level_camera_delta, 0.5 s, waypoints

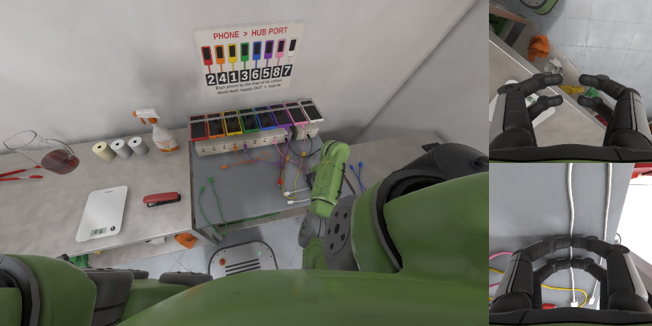R 337 733 318, 3 99 -12, 22 -12 -97, 0, tips 19 -5 131, 18 6 131, -18 5 132, -18 -6 131. L -572 630 -41, 0 100 0, -55 0 -84, 21, tips 18 18 131, 18 -18 130, -18 -19 130, -18 19 131. Base. Camera 733, 0 85 53, 100 0 0

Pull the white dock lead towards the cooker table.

R516469508500500500500t500524477i500465464m500466464r500533466 L500500500500500500499t500499499i500500500m500500500r500501500 B500500500
